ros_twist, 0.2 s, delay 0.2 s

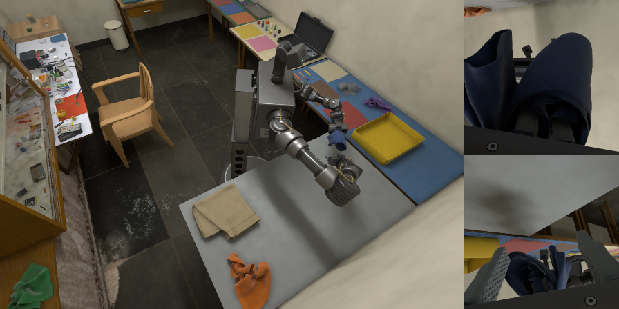R 459 -184 911, 8 74 -67, -99 11 0, 77. L 494 -77 946, -11 -99 -4, 96 -12 25, 8. Base. Camera -115 -977 2038, -3 56 -83, 100 7 1

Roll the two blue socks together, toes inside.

right_twist: {linear: {x: -0.003, y: -0.001, z: -0.012}, angular: {x: 0.26, y: -0.04, z: 0.01}}
right_gripper: {position: 0.077}
left_twist: {linear: {x: 0.002, y: -0.002, z: 0.009}, angular: {x: -0.13, y: -0.66, z: -0.04}}
left_gripper: {position: 0.009}
cmd_vel: {linear: {x: 0.000, y: 0.000}, angular: {z: 0.00}}
